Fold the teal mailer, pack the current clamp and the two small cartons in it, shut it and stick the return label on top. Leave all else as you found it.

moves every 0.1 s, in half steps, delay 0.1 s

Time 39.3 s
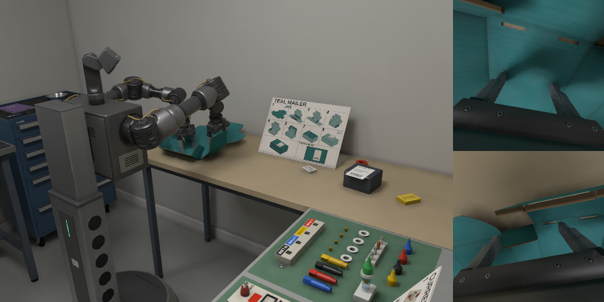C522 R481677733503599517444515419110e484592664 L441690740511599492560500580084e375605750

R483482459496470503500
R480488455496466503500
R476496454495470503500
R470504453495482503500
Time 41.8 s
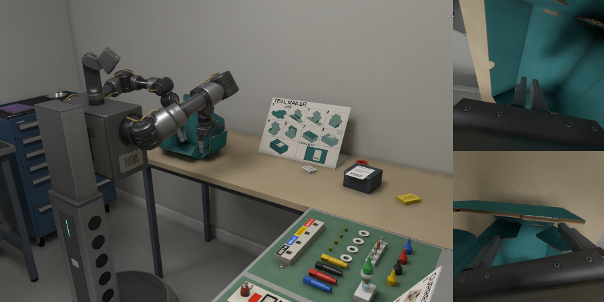C522 R468675713500598519464517408109e493585649 L436670720533594488556491582000e361599758

L492504400489496468500e485534515
L501520404490496469500e509542502
L510538418493498475500
L514552440494498483500
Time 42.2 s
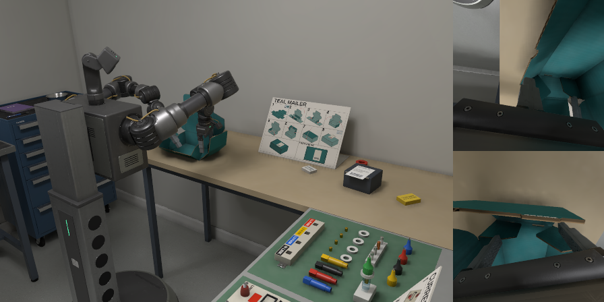C522 R468675713500598519464517408109e493585649 L436675697555582484551483585000e362608759

L513556465496498491500
L512550487497500496500
L516526507
L519500521
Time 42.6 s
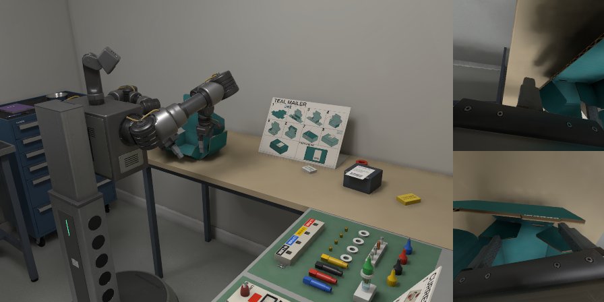C522 R468675713500598519464518408109e493585649 L438683695557580483550483585000e365618758

L523480530
L525474534
L528478539
L531484543
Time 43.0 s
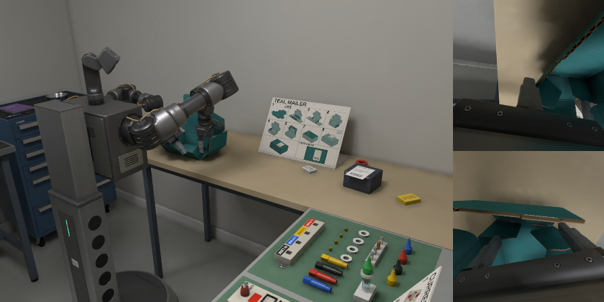C522 R468675713500598519464518408109e493585649 L443677701557580482550483585000e363615759

L531490541
L526494536e498488500
L523498530
R502520500491502504500 L517502525
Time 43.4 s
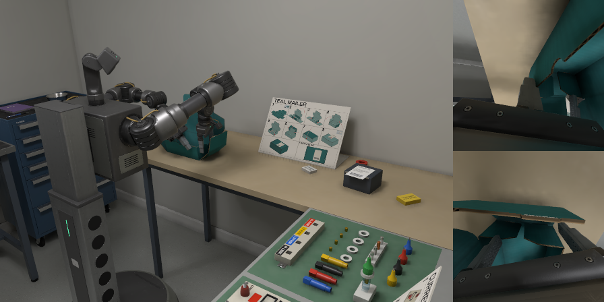C522 R468675713500598519464518408109e493585649 L447675707557580482550483585000e362613759

R498520500491510504500 L512502518
R495520503493522504500 L508504511
R491520504493530504500 L506504507
R487520507491534504500
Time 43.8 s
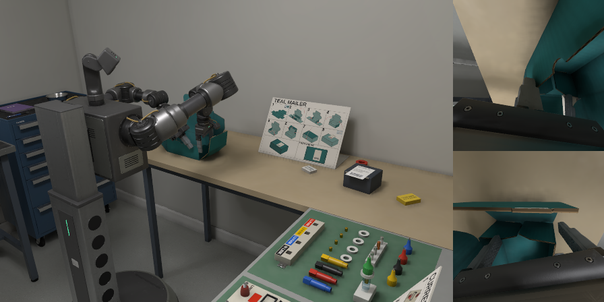C522 R466675714502598519451518414110e492586651 L449675709557580482550483585000e362613759

R488520509491536504500
R489520508493536504500 L501502504
R495520505493522506500 L485494497
Re494502511 L465482489
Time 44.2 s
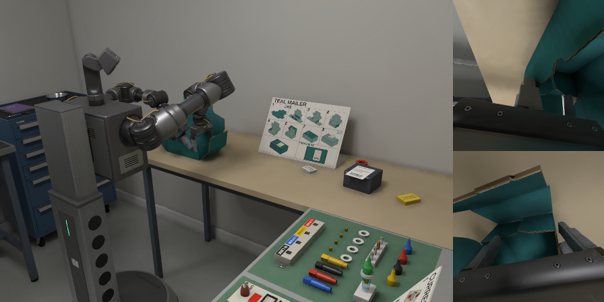C522 R463675716506598518433518428110e489586655 L447675708557580482550483585000e361613760

L442466487
L433460491
L454476497
hold
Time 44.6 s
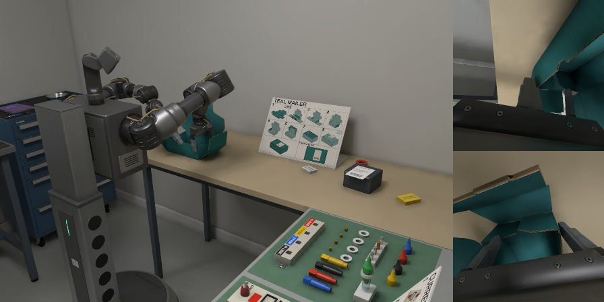C522 R463675716506598518433518428110e489585655 L435667706558580483550483585000e354607762

L502502502
hold
hold
hold
L490496551510520500540
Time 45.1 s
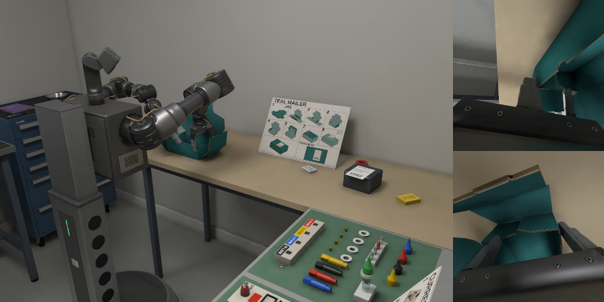C522 R463675716506598518433518428110e489585655 L435667706557580483550483585000e354606763

L478488601520540500540
R502520498 L467478619523548501540e413478526
L460472614525550501540e424464516
L456462605527550501537
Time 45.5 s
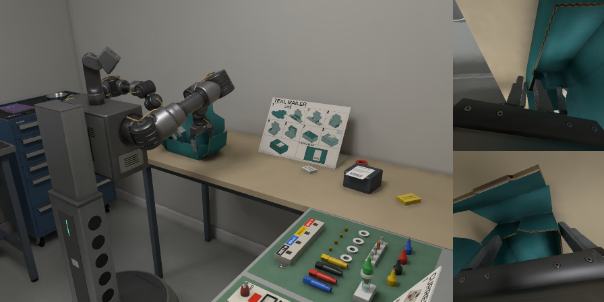C522 R463675716506598518433518428110e489585655 L428663728550584478574471560043e337602768

L454454601531552500500
L452452602531552500500
L452456604533550501500
L452468604533548499500
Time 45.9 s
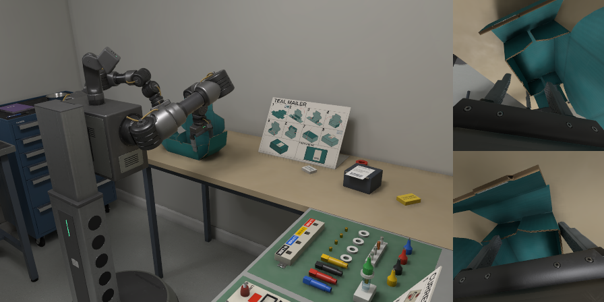C522 R463675716506598518433518428110e489585655 L417652750543588480590461520066e325592767

L448482603531548500500e462466494
L433500591528550498500e450476496
L423516573524554495500e440490498
L438544554519558494500
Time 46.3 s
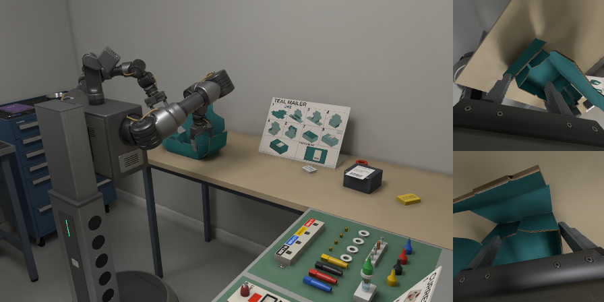C522 R463675716506598519433518428110e489585655 L404650768539591484589459482066e315587766

L463568540513558493500
L499582525507546494500
L523582512505532495500
L536564495499516486500
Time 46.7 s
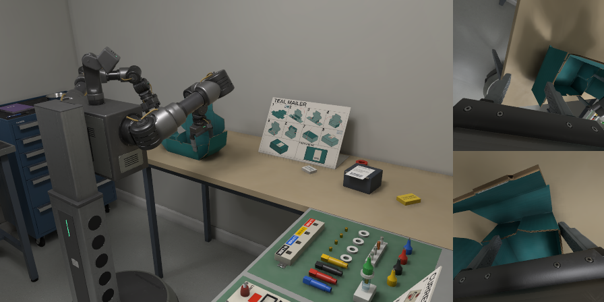C522 R463675716506598518433518428110e489585655 L398664775536590477573457447066e316595768

L541544481491502475500
L549536469487494468500
L561534461487490468500
L568522455492488469500
